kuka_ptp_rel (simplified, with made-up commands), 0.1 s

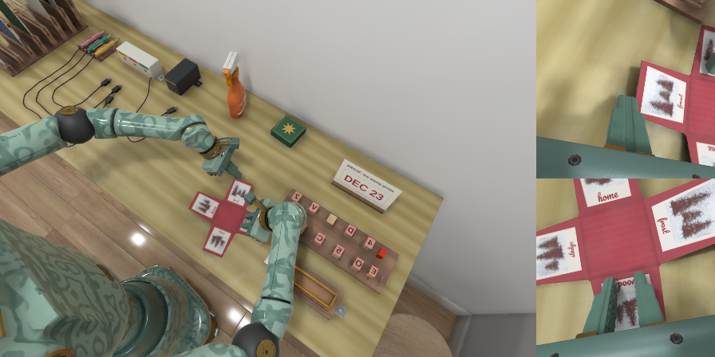R joints 61 34 -65 70 127 -94 124, 500 -155 893, -20 54 -81, 94 35 0, 20. L joints 75 11 -84 61 -112 61 -41, 588 -33 919, 18 -50 -85, -94 -35 0, 0. Torso joints 369. Base. Camera 337 -372 1734, 34 28 -90, 66 -75 1

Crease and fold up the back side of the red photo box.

L: PTP_REL {A1 0.84, A2 0.76, A3 -0.28, A4 3.05, A5 -1.04, A6 0.61, A7 2.70}
